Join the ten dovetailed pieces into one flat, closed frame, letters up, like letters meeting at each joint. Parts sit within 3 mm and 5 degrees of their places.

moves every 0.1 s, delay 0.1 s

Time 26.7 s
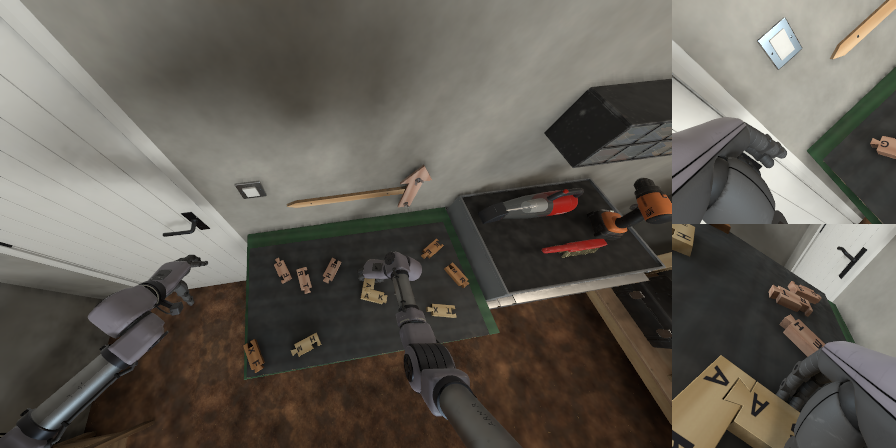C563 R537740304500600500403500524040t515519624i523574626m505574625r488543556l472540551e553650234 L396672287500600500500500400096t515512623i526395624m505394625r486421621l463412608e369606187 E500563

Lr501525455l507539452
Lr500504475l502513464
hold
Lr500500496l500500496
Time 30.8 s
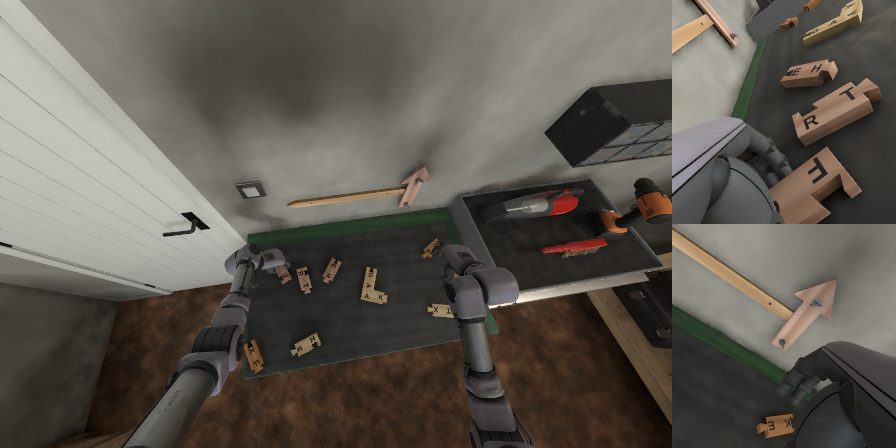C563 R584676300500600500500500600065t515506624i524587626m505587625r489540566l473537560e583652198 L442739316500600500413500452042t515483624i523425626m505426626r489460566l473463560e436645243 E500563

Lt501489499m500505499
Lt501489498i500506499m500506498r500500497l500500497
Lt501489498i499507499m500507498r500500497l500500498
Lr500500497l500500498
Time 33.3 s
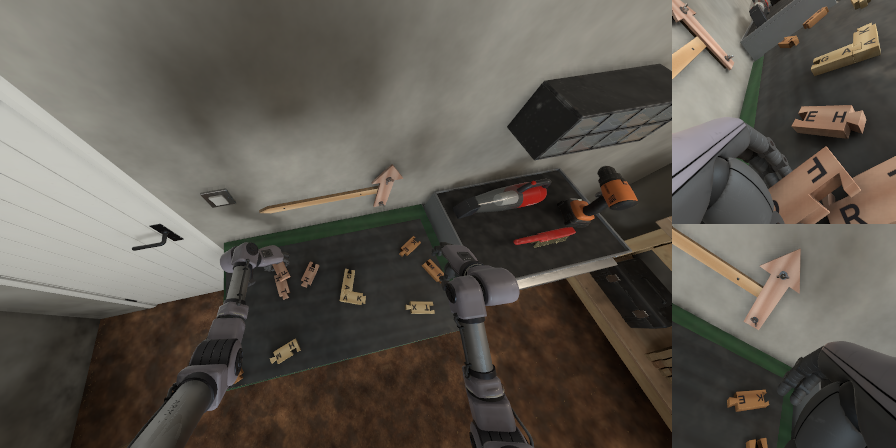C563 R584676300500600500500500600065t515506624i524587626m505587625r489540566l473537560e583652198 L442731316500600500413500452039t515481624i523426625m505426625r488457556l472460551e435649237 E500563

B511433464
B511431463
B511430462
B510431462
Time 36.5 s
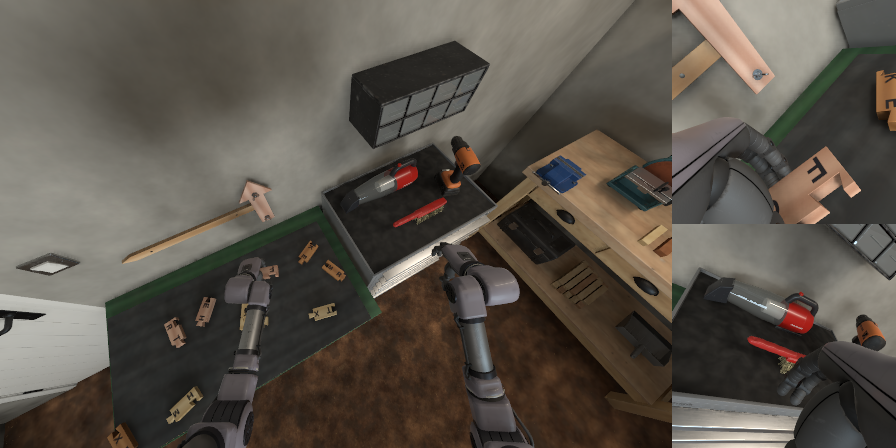C563 R584676300500600500500500600065t515506624i524587626m505587625r489540566l473537560e583652198 L426725307501600500529500404039t515481624i523426625m505426625r488457556l472460551e445656206 E500563

L487502492499468501500
L487502492499468501500
L487503492500468501500
L487504493500467500500
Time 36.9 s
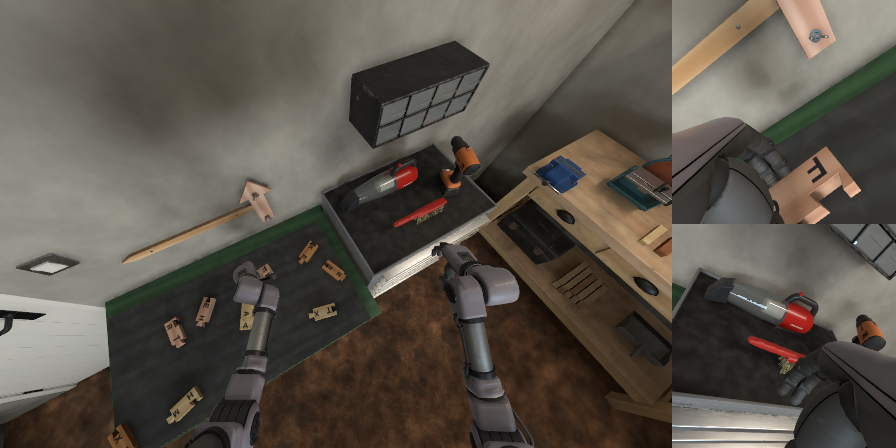C563 R584676300500600500500500600065t515506624i524587626m505587625r489540566l473537560e583652198 L421726303500600500568500427039t515481624i523426625m505426625r488457556l472460551e448656207 E500563

L487505493500468500500
L488506493500468500500
L488507492500469501500
L488507492499469501500
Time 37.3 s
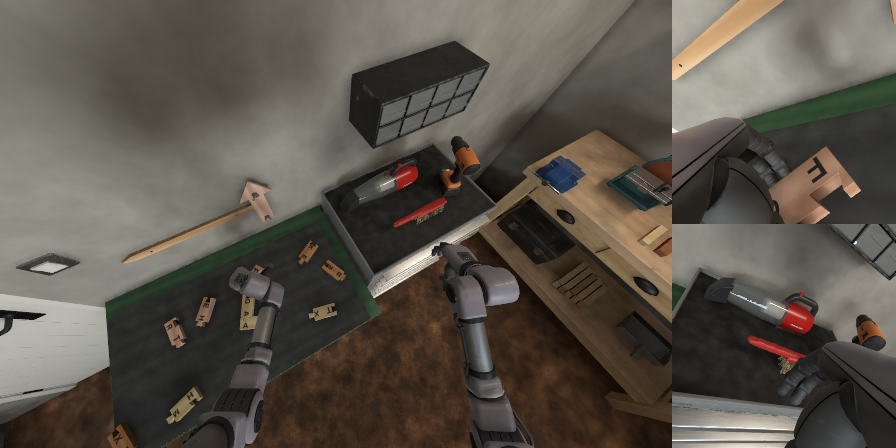C563 R584676300500600500500500600065t515506624i524587626m505587625r489540566l473537560e583652198 L415729300500600500593500464039t515481624i523426625m505426625r488457556l472460551e449655214 E500563

L488507493499471500500
L489507494500474500500
L491506495500479500500
L495505496500486500500
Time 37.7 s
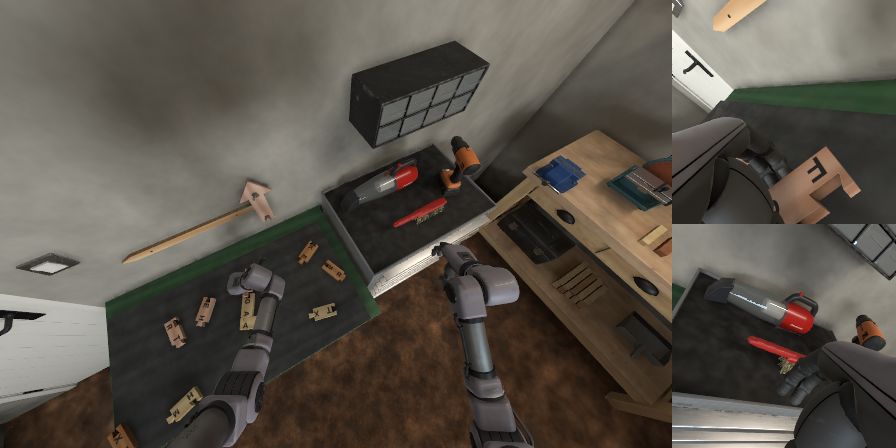C563 R584676300500600500500500600065t515506624i524587626m505587625r489540566l473537560e583652198 L411731298500600500600500500039t515481624i523426625m505426625r488457556l472460551e448654222 E500563

L496503498500491500500
L498501499499495500500
L499500500
hold
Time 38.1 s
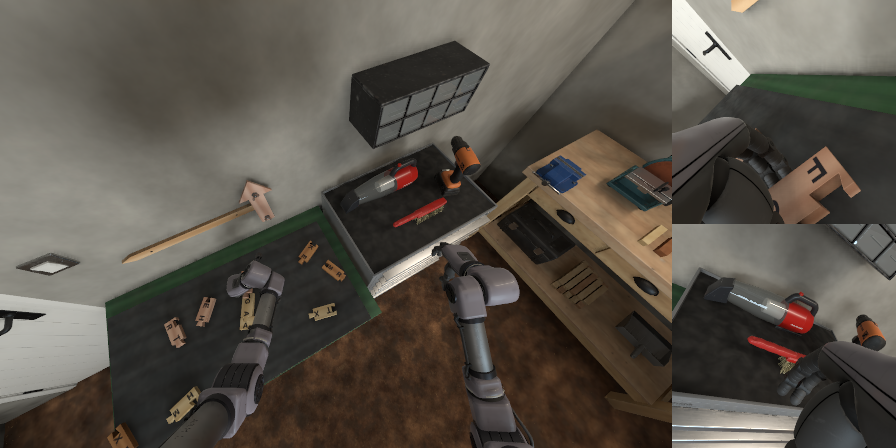C563 R584676300500600500500500600065t515506624i524587626m505587625r489540566l473537560e583652198 L410732297500600500600500509039t515481624i523426625m505426625r488457556l472460551e447653224 E500563

hold
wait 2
L501501502t502488498i500506499m500507498
L502502503
L502502503
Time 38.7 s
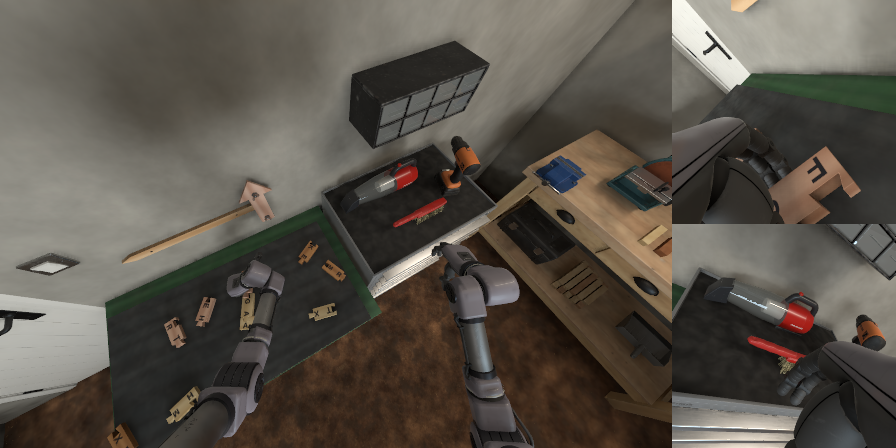C563 R584676300500600500500500600065t515506624i524587626m505587625r489540566l473537560e583652198 L410733297500600500600500509039t516481624i523426625m505427625r488457556l472460551e448653225 E500563

hold
L500501500
hold
L500500500
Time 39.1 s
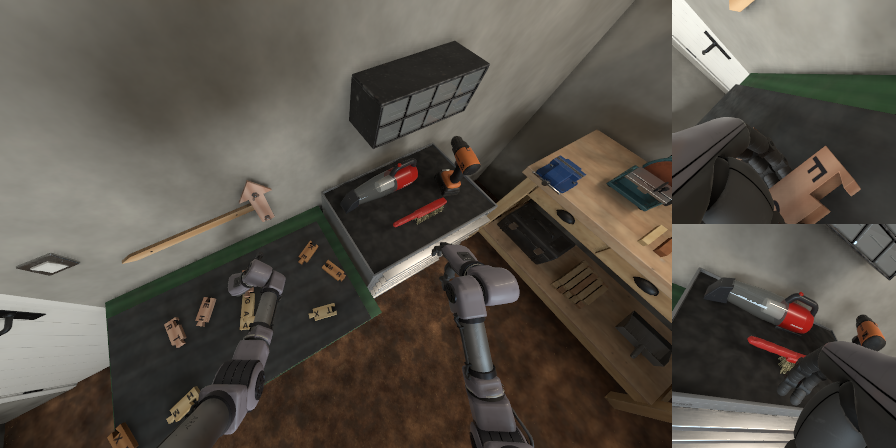C563 R584676300500600500500500600065t515506624i524587626m505587625r489540566l473537560e583652198 L411733298500600500600500509039t516481624i523426625m505427625r488457556l472460551e448653226 E500563

hold
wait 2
L500500499500502500500
L500500499500503500500
L500501499
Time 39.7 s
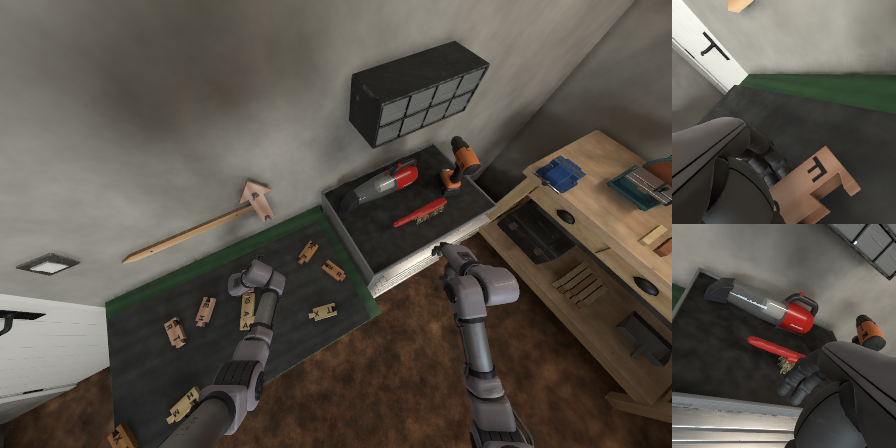C563 R584676300500600500500500600065t515506624i524587626m505587625r489540566l473537560e583652198 L411733298500600500600500506039t516481624i523426625m505427625r488457556l472460551e448653225 E500563

hold
L500501500t500488498
L500502500
L500504500
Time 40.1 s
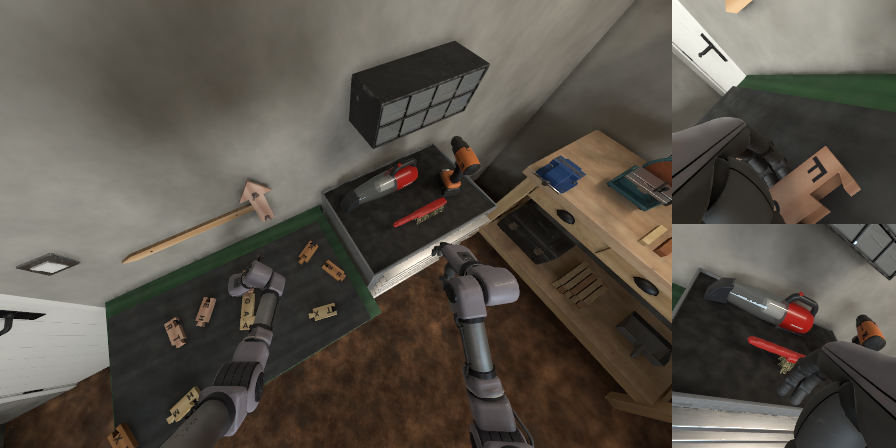C563 R584676300500600500500500600065t515506624i524587626m505587625r489540566l473537560e583652198 L411734297500600500600500506039t516481624i523426625m505427625r488457556l472460551e448653225 E500563

L500505500
L499507500
L500508500
L500509500
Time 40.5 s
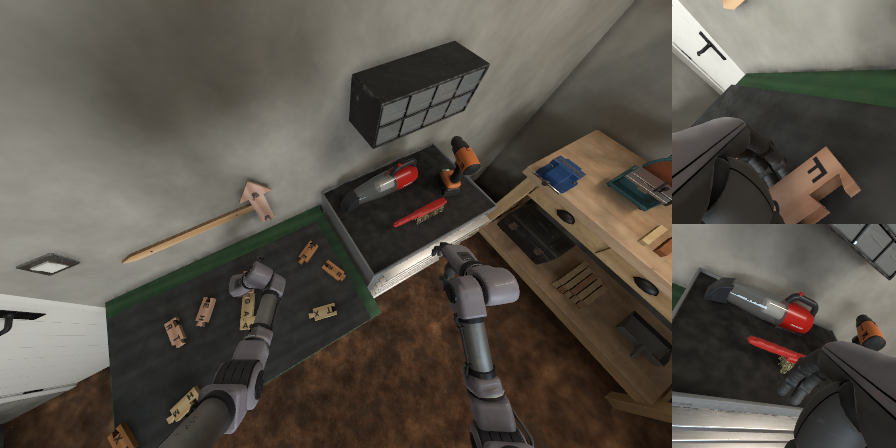C563 R584676300500600500500500600065t515506624i524587626m505587625r489540566l473537560e583652198 L410737297500600500600500506039t515481624i523426625m505427625r488457556l472460551e447653227 E500563

L500509499
L500506499
L500503500
hold
